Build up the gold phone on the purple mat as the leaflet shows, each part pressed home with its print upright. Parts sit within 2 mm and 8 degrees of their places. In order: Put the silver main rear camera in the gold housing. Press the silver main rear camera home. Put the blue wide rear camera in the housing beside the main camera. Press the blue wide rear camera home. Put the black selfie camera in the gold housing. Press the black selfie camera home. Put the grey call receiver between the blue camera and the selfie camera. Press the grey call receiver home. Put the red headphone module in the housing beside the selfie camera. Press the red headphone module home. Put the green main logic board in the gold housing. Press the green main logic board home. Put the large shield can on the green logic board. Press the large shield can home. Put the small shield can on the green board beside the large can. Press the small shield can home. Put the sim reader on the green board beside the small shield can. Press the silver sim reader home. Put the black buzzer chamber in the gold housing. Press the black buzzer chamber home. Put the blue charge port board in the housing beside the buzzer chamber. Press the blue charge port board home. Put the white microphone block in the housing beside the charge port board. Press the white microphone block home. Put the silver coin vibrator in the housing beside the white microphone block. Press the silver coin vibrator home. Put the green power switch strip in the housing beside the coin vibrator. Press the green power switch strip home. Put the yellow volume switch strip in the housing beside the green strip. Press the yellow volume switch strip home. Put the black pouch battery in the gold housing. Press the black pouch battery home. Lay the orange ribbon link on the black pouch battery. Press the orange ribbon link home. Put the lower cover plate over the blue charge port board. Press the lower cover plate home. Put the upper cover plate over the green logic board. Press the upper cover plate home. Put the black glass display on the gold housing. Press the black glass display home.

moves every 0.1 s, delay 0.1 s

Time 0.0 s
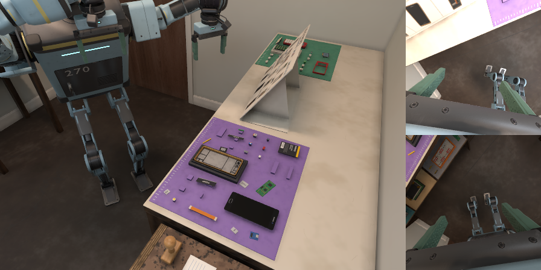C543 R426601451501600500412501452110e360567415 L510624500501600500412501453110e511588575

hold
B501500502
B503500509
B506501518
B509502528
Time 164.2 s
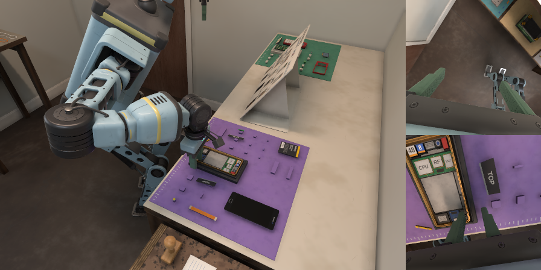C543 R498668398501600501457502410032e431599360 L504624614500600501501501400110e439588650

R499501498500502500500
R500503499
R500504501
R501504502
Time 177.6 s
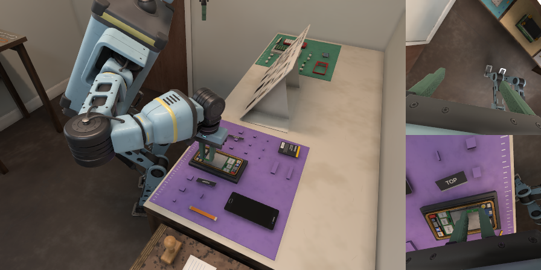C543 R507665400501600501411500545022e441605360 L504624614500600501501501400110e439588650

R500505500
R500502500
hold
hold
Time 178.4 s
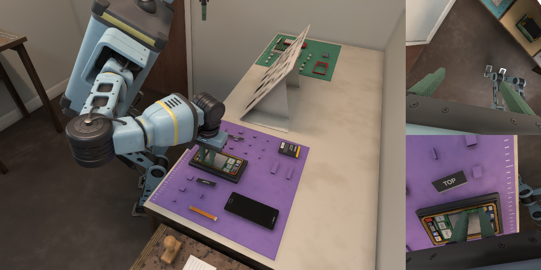C543 R507667400501600501411500545022e441606360 L504624614500600501501501400110e439588650

hold
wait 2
R500499500
R500498501
R500499501
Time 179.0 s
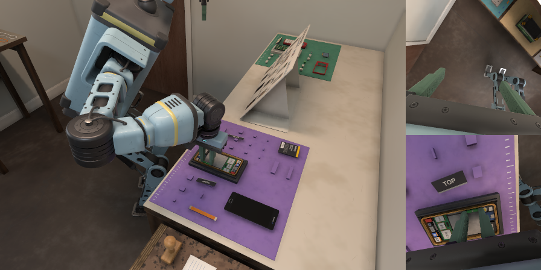C543 R507668400501600501411500545022e441606360 L504624614500600501501501400110e439588650

R500502500
hold
hold
hold
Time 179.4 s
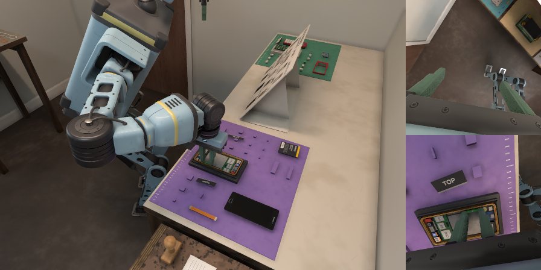C543 R507668401501600501411500545022e441606360 L504624614500600501501501400110e439588650

R500500500500500500505
hold
hold
hold
R500498500
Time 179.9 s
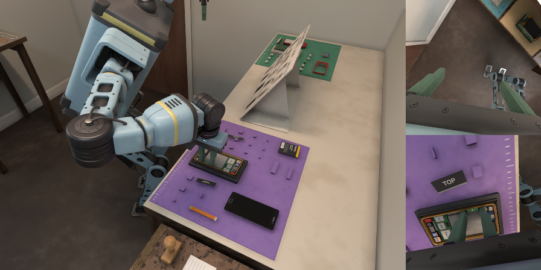C543 R507668401501600501411500545027e441606360 L504624614500600501501501400110e439588650

R500495500
R502495499
R506497497
R509499496
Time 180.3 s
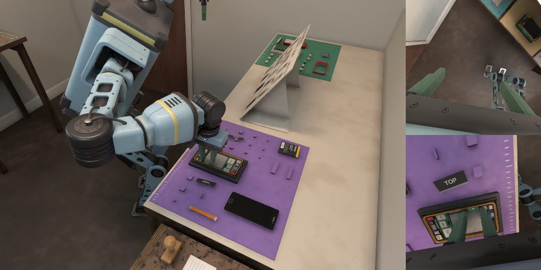C543 R508666400501600501411500545027e441606360 L504624614500600501501501400110e439588650

R509501495
R507503496
R503507498
R501510499
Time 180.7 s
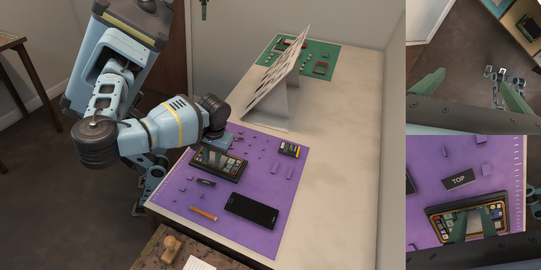C543 R511667398501600501411500545027e443607360 L504624614500600501501501400110e439588650

R499512500
R499514500
hold
hold
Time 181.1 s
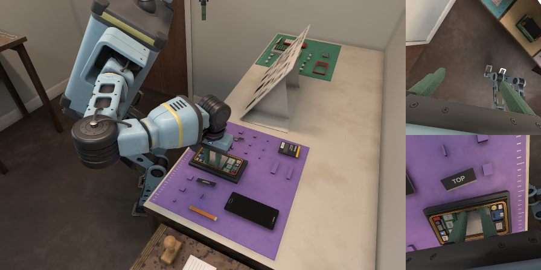C543 R511668398501600501411500545026e444607360 L504624614500600501501501400110e439588650

R499506500
R500499500
R501498503500500499500
R502498505
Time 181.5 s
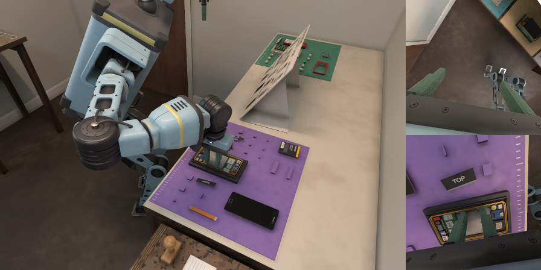C543 R512668398500600501411500545027e444608360 L504624614500600501501501400110e439588650

R501501504
R500504501
hold
R499501499
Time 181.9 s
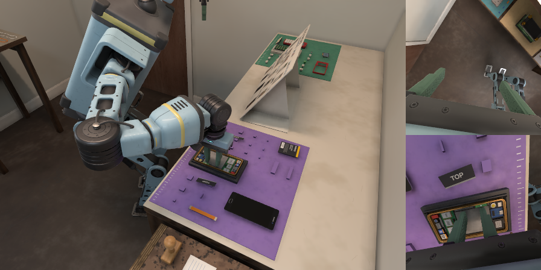C543 R512669400501600501411500545027e445608360 L504624614500600501501501400110e439588650

R499500498
hold
hold
hold
R500500498
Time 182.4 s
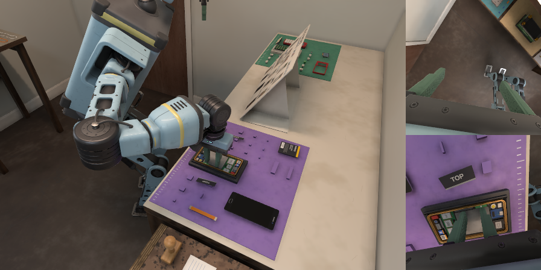C543 R512669399501600501411500545027e444608360 L504624614500600501501501400110e439588650

R499501497
hold
R498501497
hold
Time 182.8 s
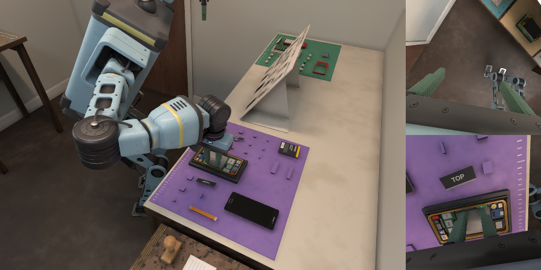C543 R512668399501600502411501545026e444607360 L504624614500600501501501400110e439588650

hold
hold
R500501500
R500500501
R500498501
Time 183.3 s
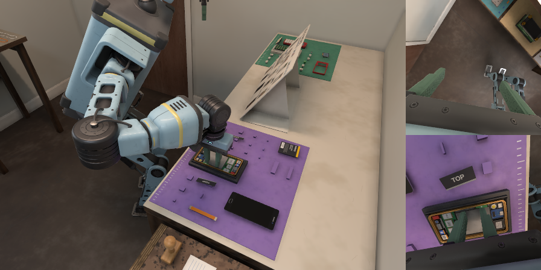C543 R512668399501600502411500545026e444607360 L504624614500600501501501400110e439588650

R500496501
R499497499
R498500497
R499503497
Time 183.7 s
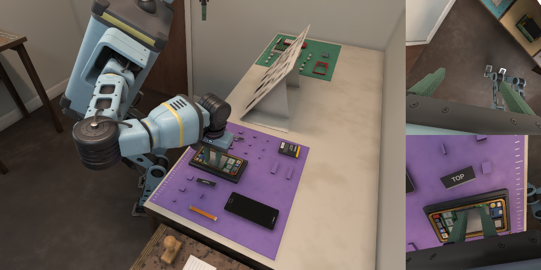C543 R511667399501600501411501545027e444607360 L504624614500600501501501400110e439588650

R500506499
R500509500
R500513500
R500514500
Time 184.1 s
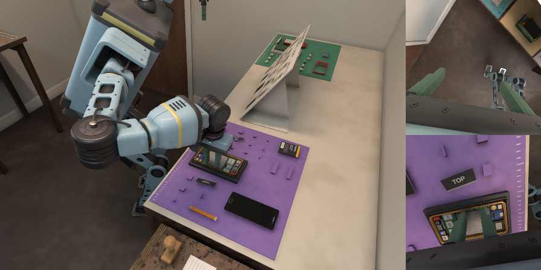C543 R511668398501600501411501545027e443607360 L504624614500600501501501400110e439588650

hold
hold
R500513501
R501512502
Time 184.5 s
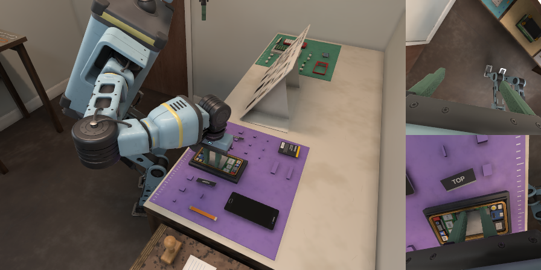C543 R511668398501600501411500545027e444607360 L504624614500600501501501400110e439588650

R501512504
R502512504
R502512504
hold
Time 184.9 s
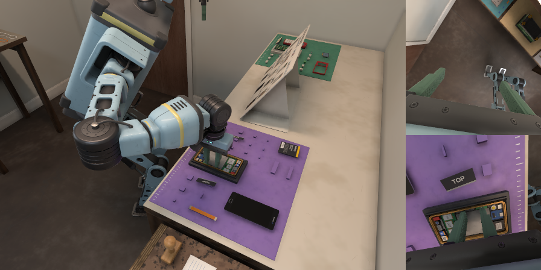C543 R511668398500600500411500545027e445608360 L504624614500600501501501400110e439588650

R501513502
R501513501
hold
R501513500
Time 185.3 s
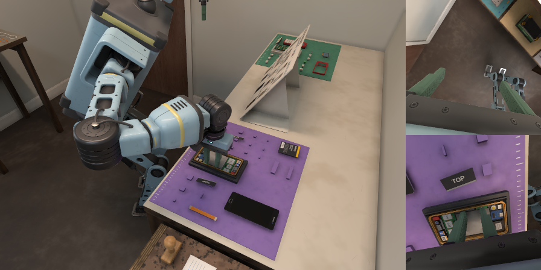C543 R511668399500600500410500545027e445608360 L504624614500600501501501400110e439588650

hold
hold
R500506500
R499499500
R495494501
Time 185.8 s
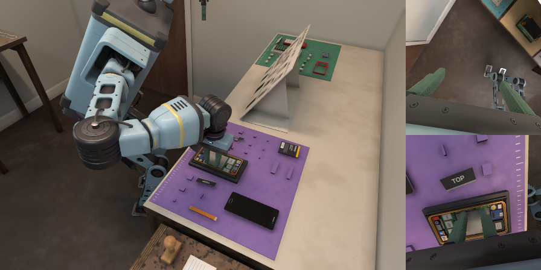C543 R511668399500600501411499545026e444608360 L504624614500600501501501400110e439588650

R490490501
R485491500
R483495500e483490500
R489498500e488495500
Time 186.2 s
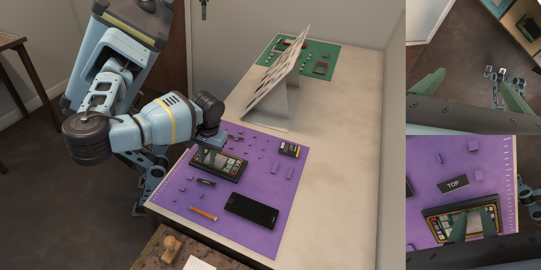C543 R506665399501600501411500545027e440604360 L504624614500600501501501400110e439588650

Re496498500
hold
hold
R507503499
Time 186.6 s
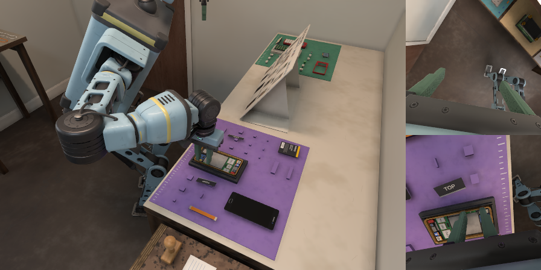C543 R504664399501600501411501545027e437603360 L504624614500600501501501400110e439588650

R514505499
R516506500
R513507500
R507507500
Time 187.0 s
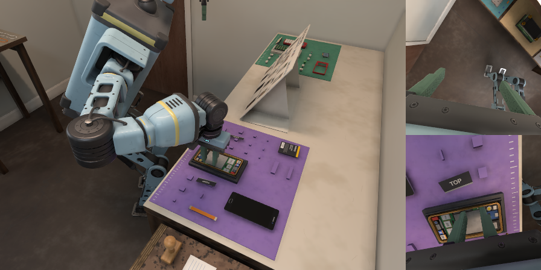C543 R510666399501600501411500545027e441606360 L504624614500600501501501400110e439588650

R502507500
R500507500
R501509500
R502512499
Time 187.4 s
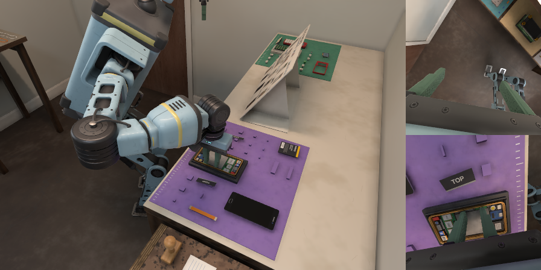C543 R511668399501600501411501545027e443607360 L504624614500600501501501400110e439588650

R503514499
R504514499
R502501499500500500500
R501501499
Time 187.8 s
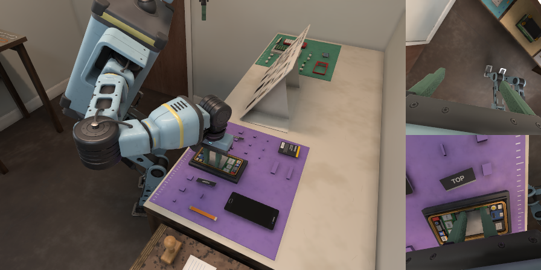C543 R511668399500600501411499545027e444608360 L504624614500600501501501400110e439588650

hold
hold
hold
hold
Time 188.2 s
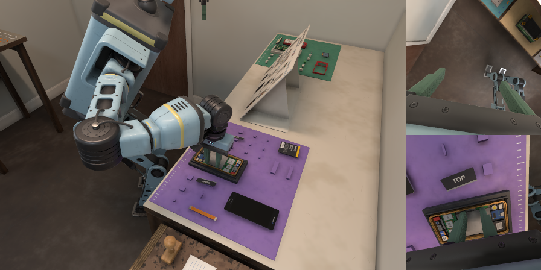C543 R512668398500600501411499545027e444608360 L504624614500600501501501400110e439588650

R500495500
R499489501500499500500
R499485507500493499500
R498485515500484499500
R496491526501474500500
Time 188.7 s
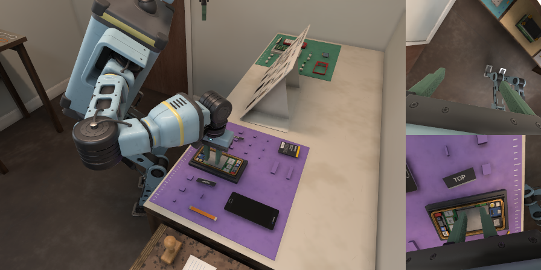C543 R511664400500600501409500541027e444608360 L504624614500600501501501400110e439588650

R494497534501466500500
R494500538500462500500
R494501539500461500500
R494503538501462500500
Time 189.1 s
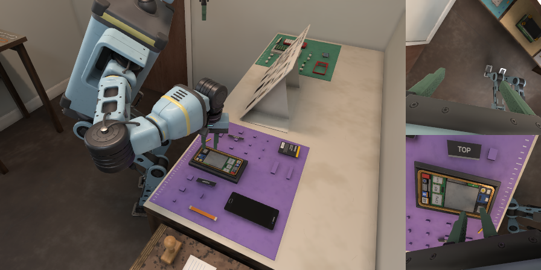C543 R509662413501600501400501494027e451612361 L504624614500600501501501400110e439588650

R494505536501464500500
R495509529500471500500e523512507
R496511520500480500500e515508505
R498507510500490500500e507507503
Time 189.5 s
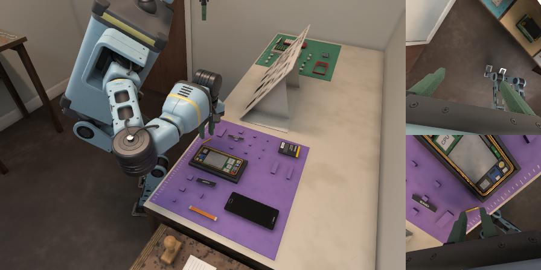C543 R506664429500600502417501444027e463619364 L504624614500600501501501400110e439588650

R499502503500497500500
hold
hold
R501506500500501500521
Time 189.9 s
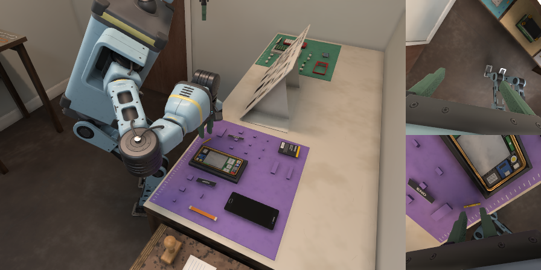C543 R506666431500600502423501437027e465621365 L504624614500600501501501400110e439588650

R501511500
R500513500
R500512499
R500509500
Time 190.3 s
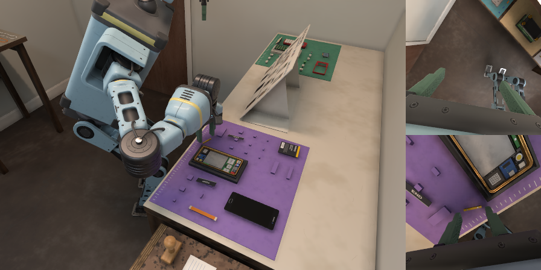C543 R506670431500600502422501437048e465622365 L504624614500600501501501400110e439588650

R500506500
hold
hold
hold
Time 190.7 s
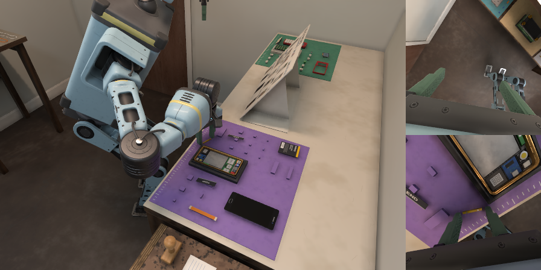C543 R506673431500600502422501437048e464623365 L504624614500600501501501400110e439588650

R500500500500500500487
hold
hold
hold
R500497500
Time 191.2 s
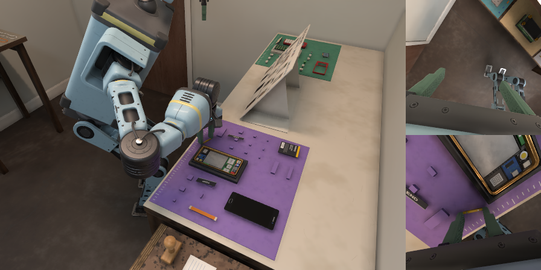C543 R506673431500600502422501437037e464623365 L504624614500600501501501400110e439588650

R500491500
R500484500
R500478500
R501477496500504500500
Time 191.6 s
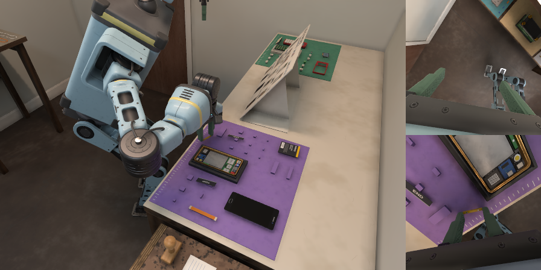C543 R506667431500600502422501437037e465622365 L504624614500600501501501400110e439588650

R503482489500511500500
R505489478500521500500
R508496467500530500500
R509500461500536500500
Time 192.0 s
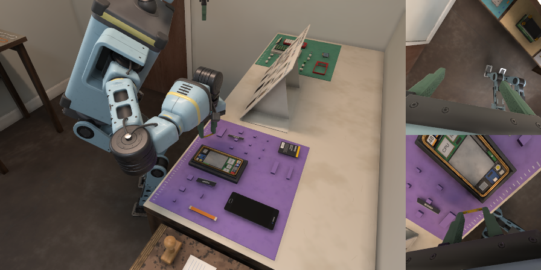C543 R508661424501600502410501457037e461618363 L504624614500600501501501400110e439588650

R510500459500539500500
R510500459500539500500
R510500460500538500500
R508502465500533500500
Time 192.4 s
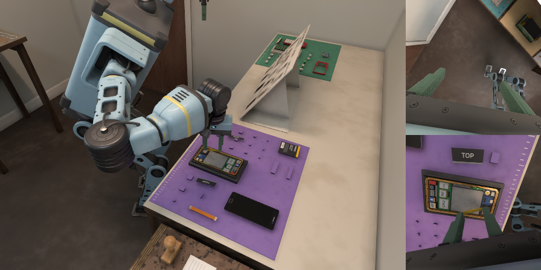C543 R512661406501600502401501515037e450611360 L504624614500600501501501400110e439588650

R506504474500524499500
R503509484499515500500
R502514493499506500500
R501514499
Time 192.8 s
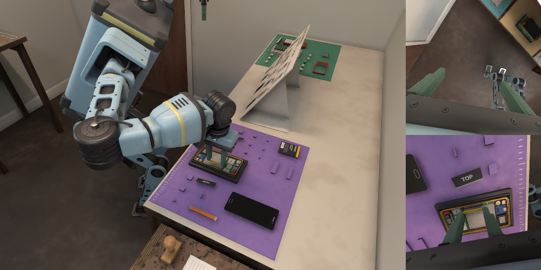C543 R514664396501600501411500546037e445608360 L504624614500600501501501400110e439588650

R500510501
R499506500
R500502500
hold
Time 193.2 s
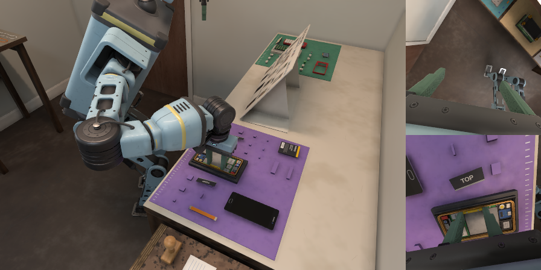C543 R514668396502600501411501546037e445608360 L504624614500600501501501400110e439588650

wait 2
R500500501
hold
R500501501
R500502500
R500502500
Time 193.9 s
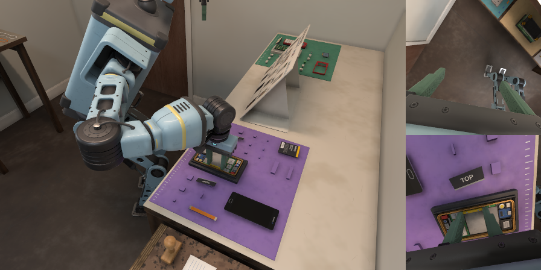C543 R515668396502600501411501545037e445608360 L504624614500600501501501400110e439588650

hold
hold
R500499500
R500498500
R500499499
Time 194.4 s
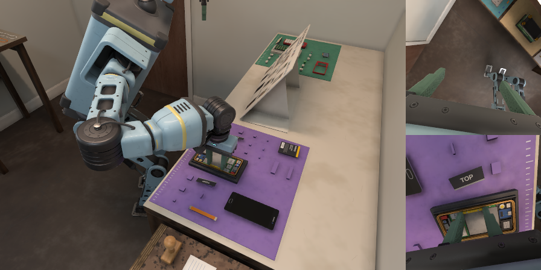C543 R515668396501600501411501545037e445608360 L504624614500600501501501400110e439588650

R500501499
R499502500
hold
hold
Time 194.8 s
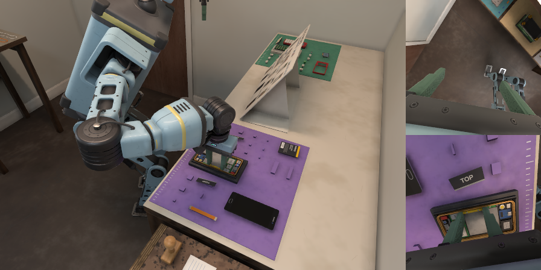C543 R514668396502600501411501545037e445608360 L504624614500600501501501400110e439588650

hold
R500500500500500500505
hold
hold
hold
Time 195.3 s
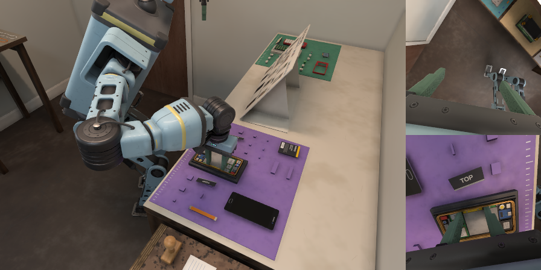C543 R514668396502600501411501545042e445608360 L504624614500600501501501400110e439588650

R500498500
R500494500
R500494500
R500497500
hold
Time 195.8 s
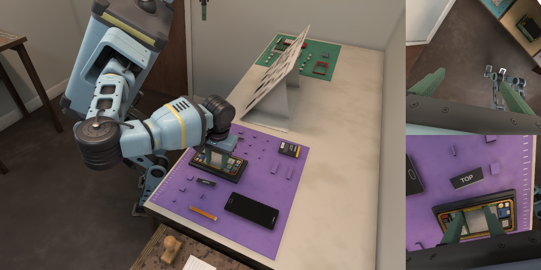C543 R514666396502600501411501545042e445608360 L504624614500600501501501400110e439588650

hold
R500500500500500500478
hold
hold
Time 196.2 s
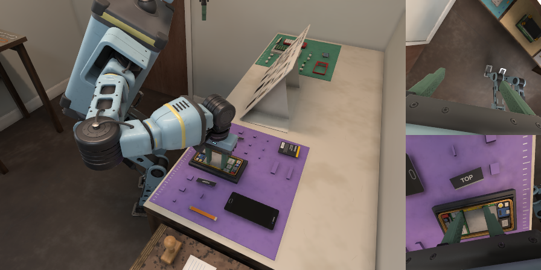C543 R514666396501600501411501545033e445608360 L504624614500600501501501400110e439588650

hold
R501501500
R501505500
R501510501
